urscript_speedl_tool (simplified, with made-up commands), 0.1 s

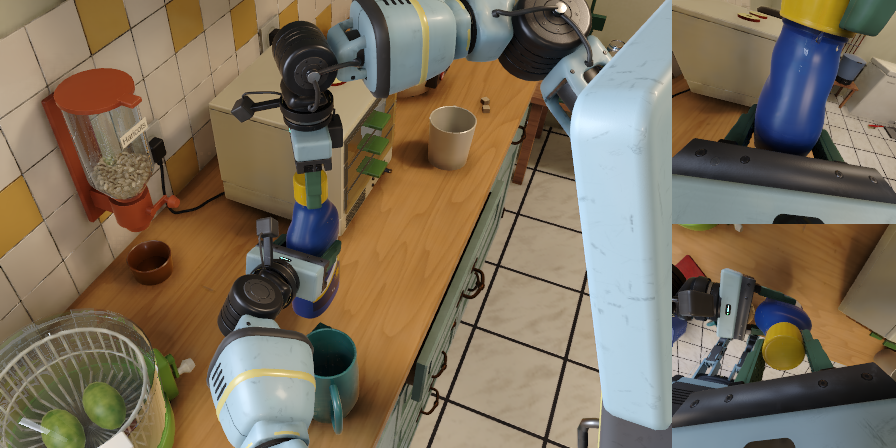R -40 602 678, 0 100 -1, -16 1 99, 48. L -40 717 676, 36 32 88, 92 -1 -38, 64. Camera 1784, 0 71 71, 100 1 0

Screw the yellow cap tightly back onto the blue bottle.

right: speedl(in_tool([-0.007, -0.003, 0.002, -0.04, 0.04, 2.00]), a=5)
right: rq_move(153)
left: speedl(in_tool([0.000, 0.000, 0.001, 0.00, 0.00, 0.00]), a=5)
left: rq_move(112)
